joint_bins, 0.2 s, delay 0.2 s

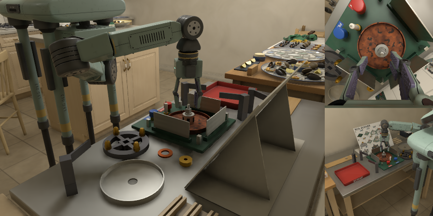R joints 56 110 -72 111 -65 99 -76, 647 31 109, 0 -1 -100, 69 72 0, 56. Torso joints 554. Base. Camera 1113 -643 445, -60 70 -40, 76 64 -2

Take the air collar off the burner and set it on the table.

128 127 127 129 127 127 129 119 128 128 128 128
